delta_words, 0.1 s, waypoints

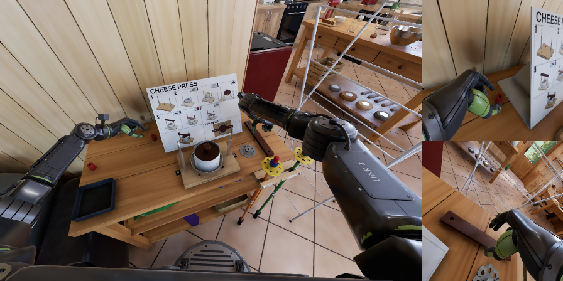R 245 541 538, 2 100 0, 95 -2 31, 46, tips 15 16 124, 24 77 125, 6 77 126, -10 40 66, -22 39 59. L -331 521 508, 69 71 14, 17 4 -99, 21, tips 15 -22 124, 15 -72 126, 6 -43 74, -10 -40 67, -22 -39 60. Base. Head 2 49. Camera 603, 0 75 66, 100 0 0

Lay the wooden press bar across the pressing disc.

R right 1 up 1 near 1 tipaway 0 close 1t500500500i500500500m500500499r500500499l500500499 L left 9 down 11 away 16 tipnear 1 ccw 1 open 2t500502500i500499500m500501501r500500499l500500500 B500500500 E499500
